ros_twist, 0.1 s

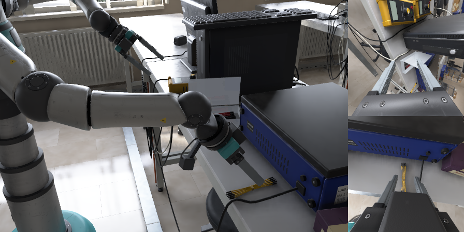R 580 -444 888, 60 5 -80, 6 -100 -1, 47. L 475 87 987, 70 -27 -67, 65 -15 74, 60. Camera 286 -958 1327, 21 87 -46, 97 -25 -4

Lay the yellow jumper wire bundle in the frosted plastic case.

right_twist: {linear: {x: 0.001, y: 0.012, z: -0.114}, angular: {x: 0.00, y: 0.00, z: 0.00}}
right_gripper: {position: 0.043}
left_twist: {linear: {x: 0.000, y: -0.001, z: 0.000}, angular: {x: 0.00, y: 0.00, z: 0.00}}
left_gripper: {position: 0.060}
